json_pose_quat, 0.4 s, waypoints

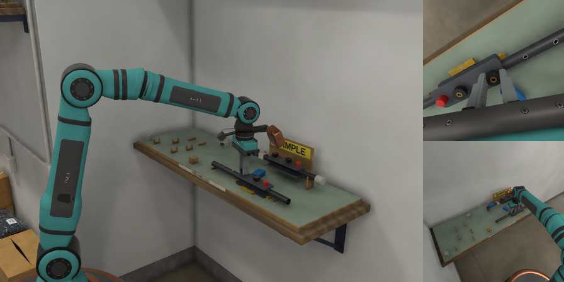R 558 -442 74, 0 0 -100, 62 79 0, 22. Camera -777 -1100 710, 81 48 -33, 51 -86 0
{"arm": {"position": [0.558, -0.442, 0.074], "rotation": [0.001, 0.327, 0.945, 0.001], "gripper": 0.022}}

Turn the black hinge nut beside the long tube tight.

{"arm": {"position": [0.559, -0.443, 0.073], "rotation": [0.000, 0.762, 0.648, 0.000], "gripper": 0.000}}
